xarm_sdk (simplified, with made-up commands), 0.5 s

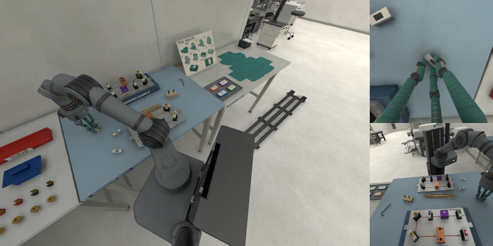R 655 -76 18, 0 0 -100, -16 99 0, 26. Base. Camera -32 101 665, 22 -54 -81, -92 -38 0
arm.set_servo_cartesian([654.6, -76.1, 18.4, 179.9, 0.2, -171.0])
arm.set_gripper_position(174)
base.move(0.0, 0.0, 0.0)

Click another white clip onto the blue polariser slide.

arm.set_servo_cartesian([654.6, -76.0, 20.4, 179.9, 0.2, -171.0])
arm.set_gripper_position(112)
